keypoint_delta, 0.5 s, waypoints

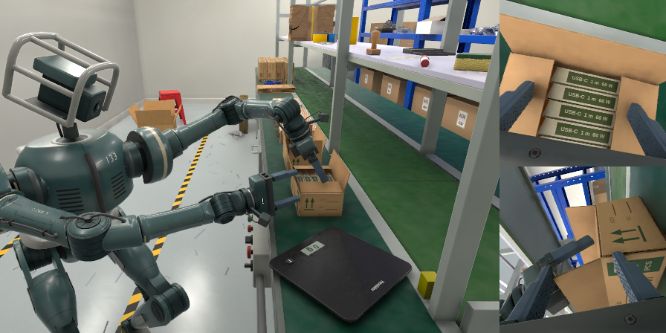R 118 393 832, 91 -10 41, 11 99 0, 69. L 209 389 934, 51 86 0, 0 0 -100, 110. Camera 1241, 0 37 93, 100 0 0

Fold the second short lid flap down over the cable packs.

R497489497506477500496557499 L463407500500500500500500500
